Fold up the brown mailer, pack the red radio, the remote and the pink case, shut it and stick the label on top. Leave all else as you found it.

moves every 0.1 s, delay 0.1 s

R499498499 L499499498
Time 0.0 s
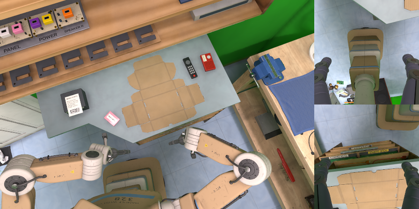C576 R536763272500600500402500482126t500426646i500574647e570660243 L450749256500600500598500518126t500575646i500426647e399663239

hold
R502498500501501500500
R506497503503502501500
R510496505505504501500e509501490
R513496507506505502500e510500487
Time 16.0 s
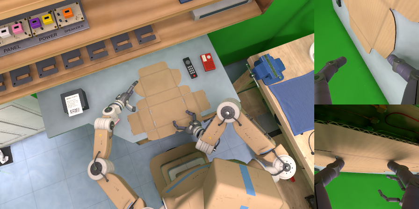C576 R537797308452564560422500438080t500450646i500547647e578714299 L469784349543548577463586466075t500547646i500455647e441739239

R501488491492504496500t500498500e503472497 L501501502500501500500
R500492491493504497500e506478500 L501501501
R501496495i500501500
R502498498499500499500
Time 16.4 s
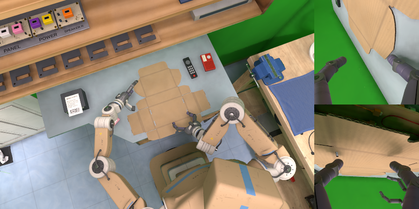C576 R537793306457570557419498441086t500449646i500551647e577703297 L469785350544548576462586467075t500547646i500455647e443739241

hold
hold
R497498482488509494500 L501501501500501500500
R492497466477517489500e500484495 L500503504
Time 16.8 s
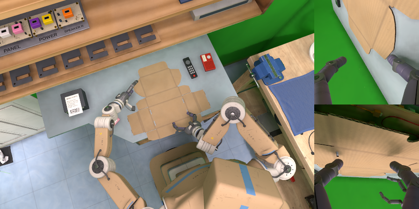C576 R537793305460573556418498443086t500448646i500551647e578703297 L469785350544548576462586467075t500547646i500455647e443739241

R492497466477516488500e498488494 L500502502500501501500
R495499473482512490500e498497497
R498502484488508493500
R500504491492506495500e499510503
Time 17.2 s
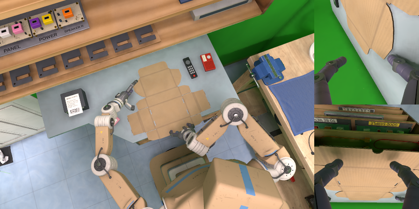C576 R534794291484592537407498463086t500448646i500551647e576698294 L468787351544549575461586467075t500547646i500455647e445739243

R501504496e500511504
R502504498499501499500e500506502
R502504499e500503501
R501503499e500505502
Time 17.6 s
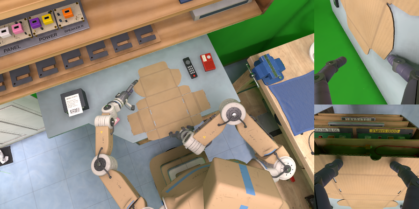C576 R534796290489594532406500467086t500448646i500551647e576701295 L468787351544549575461586467075t500547646i500455647e445739243

R501503499e500505502
R501504500e500503501 L503499500
L511499502
L520498505
